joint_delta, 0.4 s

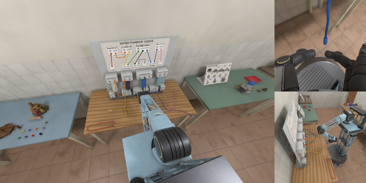R joints 3 111 0 121 -147 81 -62, 272 -161 639, 35 -56 -75, -74 -66 15, 24, tips 0 -25 158, 30 122 159, 0 23 160, -30 122 159. Torso joints 741. Base. Head -16 50. Camera 14 182 1888, 62 -18 -77, -28 -96 0

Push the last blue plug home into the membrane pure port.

R522491510453600457453499t500500500i500503497m500500500r500503497 T499 B500500500
